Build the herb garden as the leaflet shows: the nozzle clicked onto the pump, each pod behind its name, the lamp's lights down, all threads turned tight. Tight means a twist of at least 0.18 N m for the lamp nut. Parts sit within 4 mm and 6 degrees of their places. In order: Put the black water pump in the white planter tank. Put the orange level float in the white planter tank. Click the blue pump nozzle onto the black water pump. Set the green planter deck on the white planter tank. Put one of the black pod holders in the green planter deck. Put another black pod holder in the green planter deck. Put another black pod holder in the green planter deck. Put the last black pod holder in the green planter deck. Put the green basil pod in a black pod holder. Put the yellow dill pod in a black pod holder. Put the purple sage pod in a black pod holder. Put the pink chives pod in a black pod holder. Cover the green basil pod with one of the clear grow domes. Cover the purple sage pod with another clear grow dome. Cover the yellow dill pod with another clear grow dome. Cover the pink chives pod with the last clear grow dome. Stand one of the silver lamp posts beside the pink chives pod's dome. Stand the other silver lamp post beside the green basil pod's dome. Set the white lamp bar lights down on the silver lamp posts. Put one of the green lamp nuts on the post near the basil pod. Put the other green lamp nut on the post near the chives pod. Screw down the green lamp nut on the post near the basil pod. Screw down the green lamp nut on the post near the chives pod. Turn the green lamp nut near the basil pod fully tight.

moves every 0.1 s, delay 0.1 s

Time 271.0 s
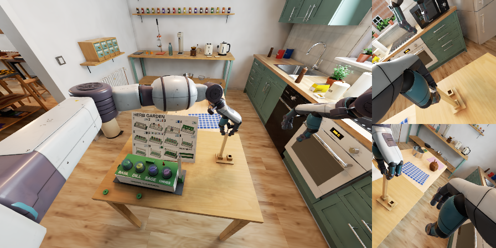C541 R618593344500600499493501600052t521521654i534594655m509594655e674543216 L559619370500600501401500512004t522461653i524427655m509445593e427555341

Lt502477492i503521491m500501496
L500498500t503476491i504523490m500500496
L500490500t503476491i504524490m500500496
L500480500m500500496
L500469500m500500496e499483501
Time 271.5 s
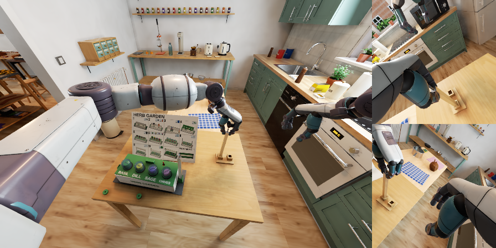C541 R618593344500600499493501600052t521521654i534594655m509594655e674543216 L559616369500600501401500512001t521458652i524429654m509445587e427554341

L498464500t504476492m500500496e498479501
L491468500
L482476500m500500496
L467480501
L456480501e462491490
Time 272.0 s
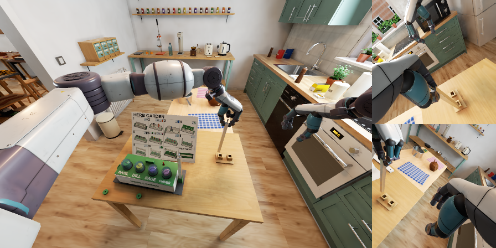C541 R618593344500600499493501600052t521521654i534594655m509594655e674543216 L551599369500600501401500512001t521458653i524429654m509445580e419546340

L448482501m500499498e456491486
L447485499e456494484
L447487499e456496482
L447489498e457498480
L446489498e457498478
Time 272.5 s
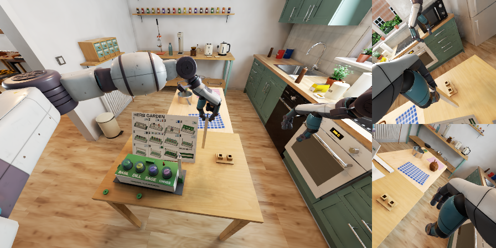C541 R618593344500600499493501600052t521521654i534594655m509594655e674543216 L527592369500600502401500512002t521458653i524429654m509444579e400543333

L446490498500500500500e458499476
L445492497501501499500e457501473
L445491496501501498500e456501469
L445492495501501497500e457503467
L445494494502501497500e458504464
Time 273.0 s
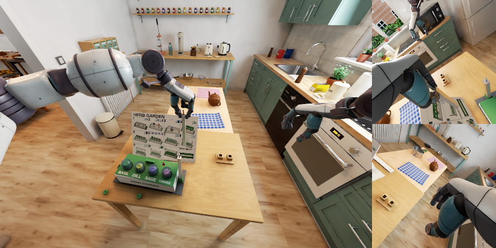C541 R618593344500600499493501600052t521521654i534594655m509594655e674543216 L495586367504600504401503513002t521458653i524429654m509444579e372543315

L445495493502501497500e459505461
L445494493503501496500e462503459
L445496492503501496500e464503458
L445497492503501496500t505476492i504523491e467503457
L445498490502502496500e470503456
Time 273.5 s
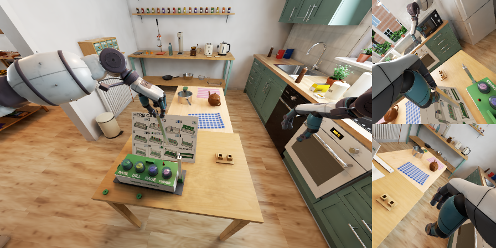C541 R618593344500600499493501600052t521521654i534594655m509594655e674542216 L469584364511599510402509515002t521458653i524429654m509444579e355544298

L445497490502502496500e472501455
L446500489502501496500e475500455
L446501488503501496500
L446500487503501497500
L447504485502501497500
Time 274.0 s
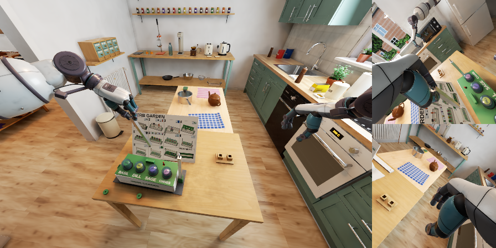C541 R618593344500600500493500600052t521521654i534594655m509594655e674543216 L440584358519597515403516518002t521458653i524428655m509444578e340546273

L448504484
L449506483500500499500
L450509482500500499500
L451512480
L454516477
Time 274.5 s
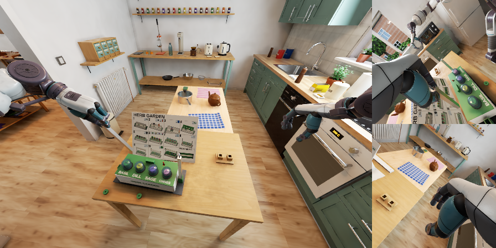C541 R618593344500600499493501600052t521521654i534594655m509594655e674543216 L410588348523596517404519519002t521458653i524428655m509444578e331543246

L458522476e494496465
L467529478e497498473
L477534482e498499480
L488531490
L496524497
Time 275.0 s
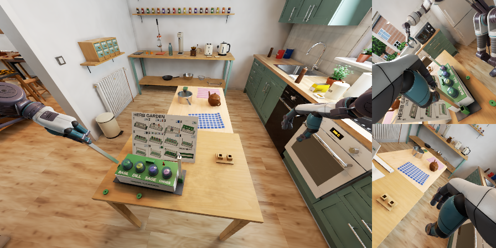C541 R618593344500600500493500600052t521521654i534594655m509594655e674543216 L394603338523596517404519519002t521458653i524428655m509444578e330541232

L500513500
L501504500
hold
Lt506476491
hold
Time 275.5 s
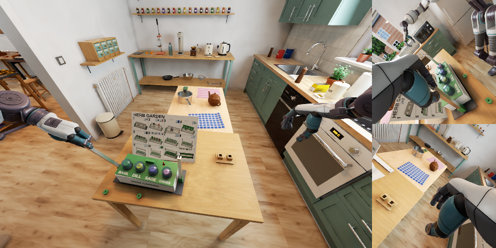C541 R618593344500600499493501600052t521521654i534594655m509594655e674543216 L394606338522596516404519519002t521458653i524428655m509444578e330541233

L501501501500499499500
L502503502501498498500
L502504502501497498500
L502503501501497498500
L502503500
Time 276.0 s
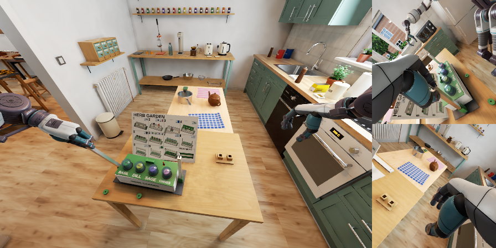C541 R618593344500600499493501600052t521521654i534594655m509594655e674543216 L395608338524595518404521516001t523458653i524428655m509444578e330541232

L501503500
L500504500
L499504500t504477492
L498503499
L496501497
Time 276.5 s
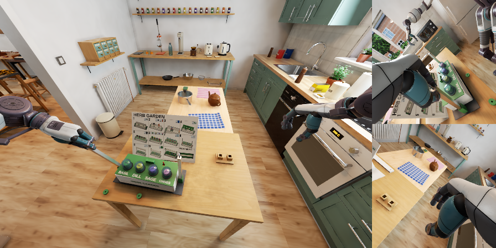C541 R618593344500600499493501600052t521521654i534594655m509594655e674543216 L395609338525595519404522516001t523458653i524428655m509444578e330541232

L495500496
L496500497
L504499503497500504500
L513498509495500508500
L521498515493500510500
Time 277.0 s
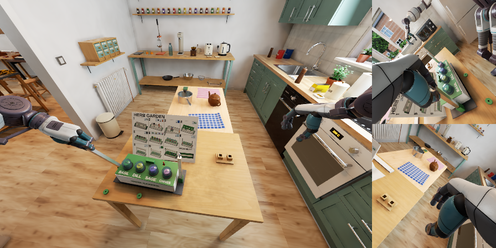C541 R618593344500600499493501600052t521521654i534594655m509594655e674543217 L395609338521596516403519515002t523458653i524428655m509444578e330541232

L524499517492500511500
L525500518492500511500
L524501517493500511500
L515501511496500507500
hold
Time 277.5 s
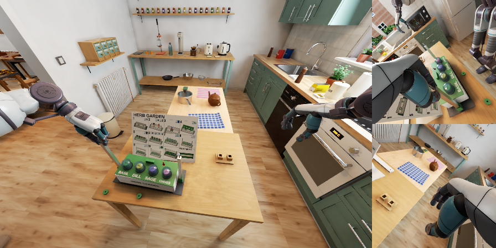C541 R618593344500600499493501600052t521521654i534594655m509594655e674543216 L406610346502600502401502514002t523458653i524428655m509444578e333546253

L500499499
hold
hold
hold
L501506502
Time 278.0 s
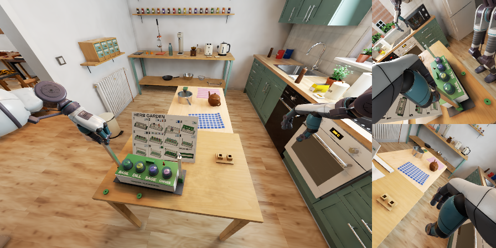C541 R618593344500600499493501600052t521521654i534594655m509594655e674543216 L407610346502600503401502514002t523458653i524428655m509444578e333546253

L501512502
L501517501t503477492i505525490
L500518500
L500518500
L500517499
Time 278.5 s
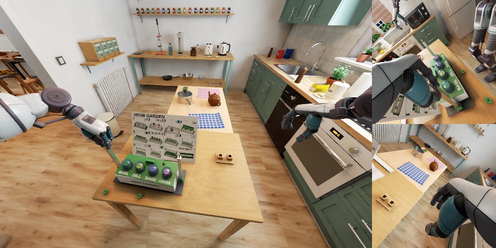C541 R618593344500600499493501600052t521521654i534594655m509594655e674543216 L407617347502600503401502513002t526458653i533429655m509444578e333547255

L500512499
hold
Lt500476491i495525488
hold
L500500499500500500500
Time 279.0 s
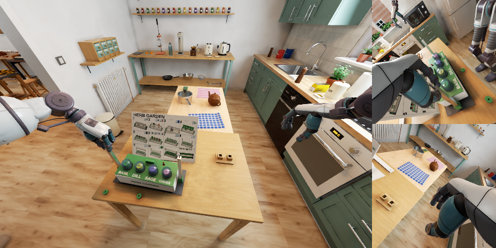C541 R618593344500600499493501600052t521521654i534594655m509594655e674543216 L407620347502600503401502513000t524458653i538432654m509444578e333547255

L500499500t504476491i491523489
Lt503482493i494505498
Lt504483494i497506498
Li500508497
Lt505481493i501508496
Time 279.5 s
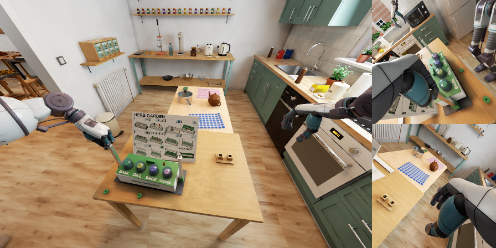C541 R618593344500600500493500600052t521521654i534594655m509594655e674543217 L407620347502600502401501513000t519451651i528446649m509444578e334547255

hold
Lt506481493i502507496
L502500502t506483493i502505497m500500501
L502501501t505494497i499494502m500500502
L502501500t503510501i497480505m500501507
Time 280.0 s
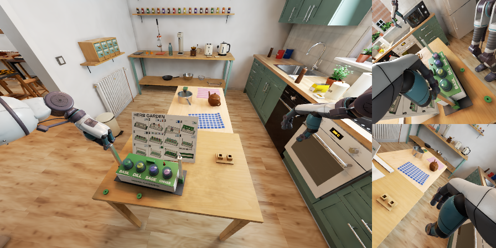C541 R618593344500600499493501600052t521521654i534594655m509594655e674543216 L407620347502600503401502513000t517451650i531447648m509444578e334547255

L501501499t503518503i497470507m500502513
Lt501519503i497471506m500501512
Lt500510501i497478503m499500510
Lt500502500i496493500m499499509
Lt501499500i498503499
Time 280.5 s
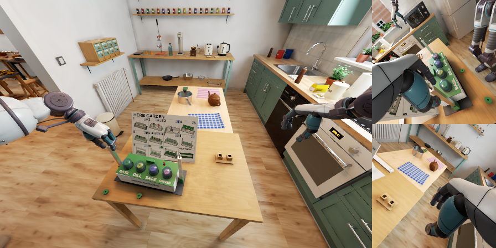C541 R618593344500600499493501600052t521521654i534594655m509594655e674543216 L407620347502600503401502513021t519469653i525410656m508446592e333547255

Lt501499500i499506499
Lt501499500
L500496500t501499500
L501486501i499501500m500500499
L501475502
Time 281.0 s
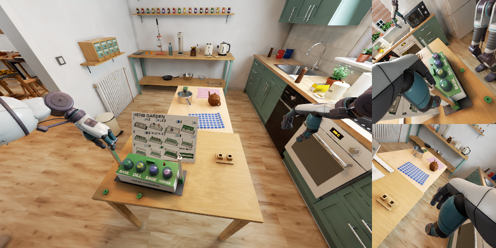C541 R618593344500600499493501600052t521521654i534594655m509594655e674543216 L407618347502600503401502513017t521468653i524416655m508445596e333547254

L501464501500499500500t500499500m500500498
L501462500500496500500m500500498
L500472500500494500500
L500484500500492500500
L501492503499490500500
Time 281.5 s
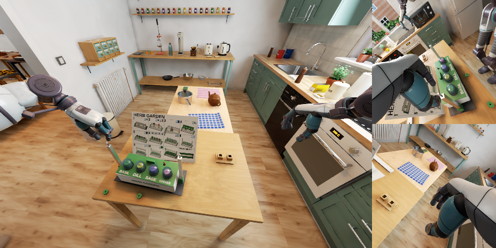C541 R618593344500600499493501600052t521521654i534594655m509594655e674543216 L407603348502600503400501507016t521467653i523416655m508445593e333545252

L503493506500489500500
L506493509500486500500
L507492511500483500500
L507492511500482500500t501499500
L507493511500482500500
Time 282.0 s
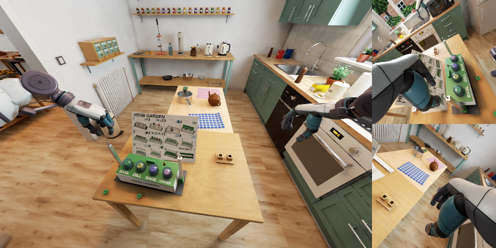C541 R618593344500600499493501600052t521521654i534594655m509594655e674543216 L410599352501600503402501481016t521467653i523417655m508445593e332544250

L507494511500481500500
L506494511500481500500
L506495511500481500500
L506495511500481500500
L507495510500481500500
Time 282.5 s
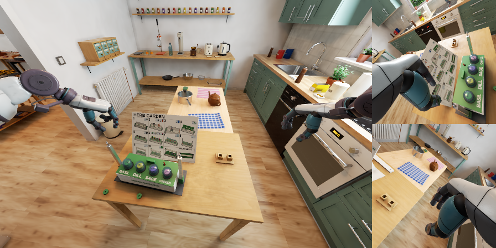C541 R618593344500600499493501600052t521521654i534594655m509594655e674543216 L413596358500600502415500448015t522466653i523417655m508445593e332544249

L507494511501482500500
L506494511501482500500
L506495512500481500500
L507495512500481500500
L507495513500481500500
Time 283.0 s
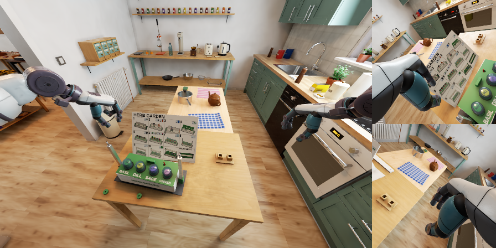C541 R618593344500600499493501600052t521521654i534594655m509594655e674543216 L416593364499600501437500422015t522466653i523417655m508445593e333544252

L507495514500482500500
L507496514500484500500
L506498511500487500500
L504501508501490501500e503499510
L503504505501493501500
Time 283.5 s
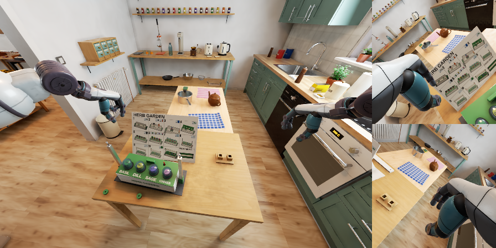C541 R618593344500600499493501600052t521521654i534594655m509594655e674543216 L420591370499600501464500407015t522466653i523417655m508445593e335545260

L501505502500495500500
hold
L500502500
hold
hold
hold
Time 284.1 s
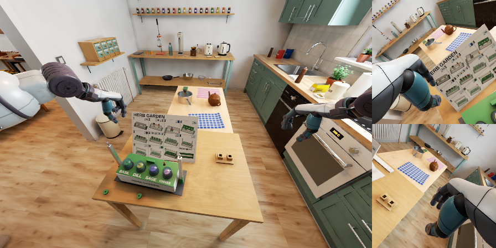C541 R618593344500600499493501600052t521521654i534594655m509594655e674543216 L420592371499600501468500405015t522466653i523417655m508445593e335545261

B503503500
B507509500
B512515500
B516520499
B519524499
B522528499
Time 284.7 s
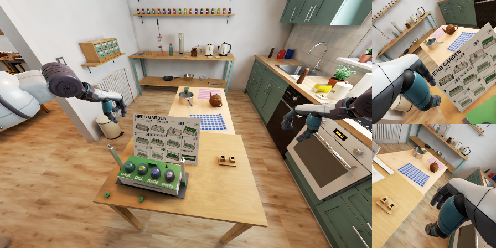C541 R618593344500600500493500600052t521521654i534594655m509594655e673543218 L420592371499600501468500405015t522466653i523417655m508445593e334545262

B525531500
B527534500
B529536499
B530537499
B530537499
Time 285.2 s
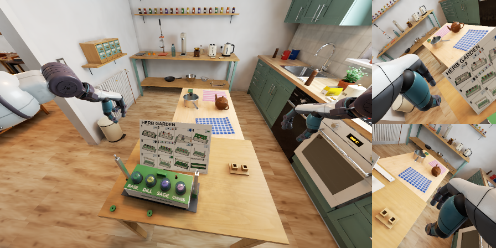C541 R618593344500600499493501600052t521521654i534594655m509594655e672543218 L420592371499600501468500405015t522466653i523417655m508445593e333545263

B529537500
L501499499 B528535499
B526533499
B524530499
B521526500
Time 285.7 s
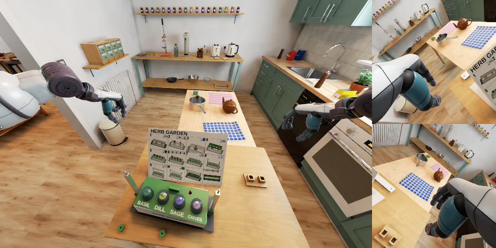C541 R618593344500600499493501600052t521521654i534594655m509594655e674543216 L420592371499600501468500405015t522466653i523417655m508445593e336545261

B517521500
B513517500
B509512500
B505506500
hold
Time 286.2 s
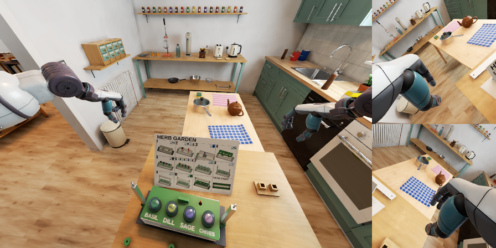C541 R618593344500600499493501600052t521521654i534594655m509594655e675543216 L420593371499600500468500405015t522466653i523417655m508445593e336545260

hold
hold
hold
hold
hold
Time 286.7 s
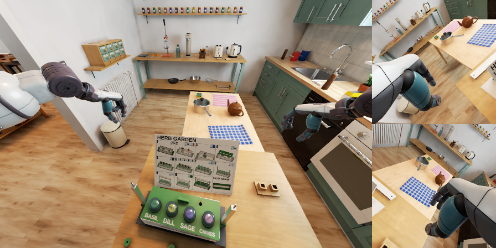C541 R618593344500600499493501600052t521521654i534594655m509594655e674543216 L420592371499600501468500405015t522466653i523417655m508445593e335545261

hold
hold
hold
R499491500500497500500t500498500i500502500m500503500
R496482502500494500500t500495500i500505500m500505500
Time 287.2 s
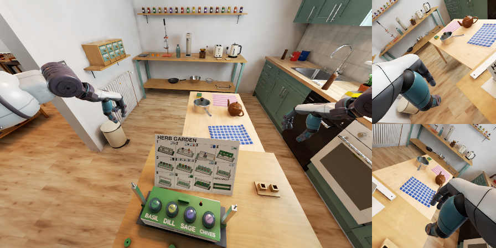C541 R618593344500600499492501600053t521521654i534594655m509594655e674542216 L420592371499600501468500405015t522466653i523417655m508445593e335545261

R489482509500491500500
R480490515500488500500
R472500519500484500500
R469507521500482500500
R468511520500481500500
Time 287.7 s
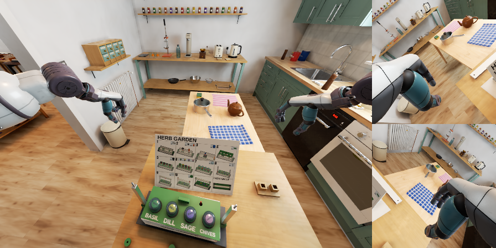C541 R609588351500600499470501595062t521517654i534599655m509599655e673542229 L420592371499600501468500405015t522466653i523417655m508445593e335545261

R469512518500481501500
R470512515500481501500e493500531
R472512514501481500500
R473512514501481500500
R473514513500481501500
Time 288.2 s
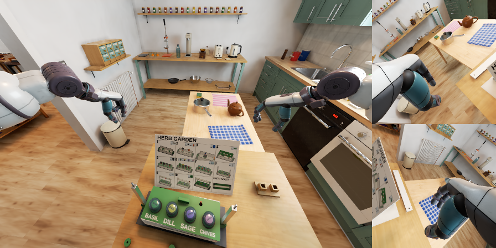C541 R593594359501600500439501579062t521517654i534599655m509599655e669543245 L420592371499600501468500405015t522466653i523417655m508445593e335545261

R474513512500481501500
R474513512500481500500
R474512511500481500500
R474512510500481500500e486505531
R475511510500481500500
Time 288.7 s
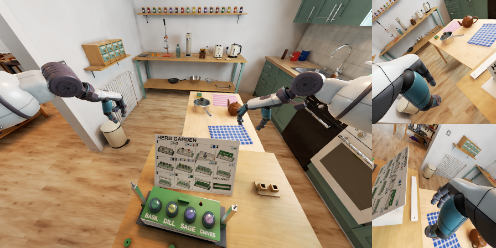C541 R579601366500600500415500552062t521517654i534599655m509599655e663547262 L420592371499600501468500405015t522466653i523417655m508445593e335545261

R475511510500481500500
R476512509500481500500
R476512509500481500500
R476511509500481500500
R475512508500481500500e478507531
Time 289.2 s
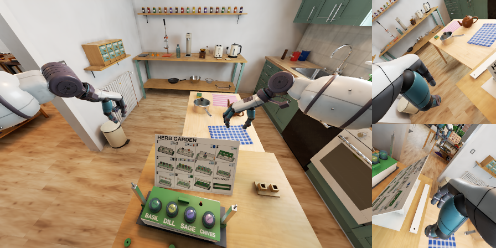C541 R566607371500600500402500519062t521517654i534599655m509599655e653552278 L420592371499600501468500405015t522466653i523417655m508445593e335545261

R475511508500481500500e477506530
R475511508500481500500e476507530
R475512508500481500500e474508529
R475513507500481500500e472508529
R475511507500481500500
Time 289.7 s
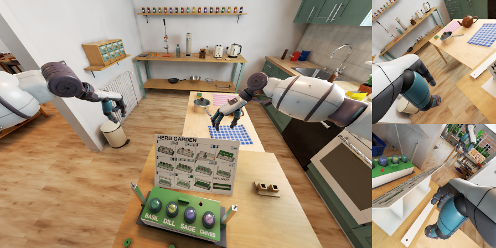C541 R552613375499600500401500483062t521517654i534599655m509599655e640556294 L420592371499600501468500405015t522466653i523417655m508445593e335545261

R475513506500481499500
R474512507500482499500
R474511507500482500500
R474513506500481500500e466504525
R474514506500481499500
